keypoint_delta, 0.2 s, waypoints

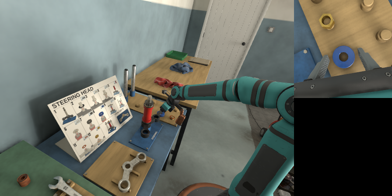R 165 624 837, -34 90 27, 62 0 78, 75. Camera 642, 6 52 85, 99 -11 0

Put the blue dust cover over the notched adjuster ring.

R501501499524499533474499471
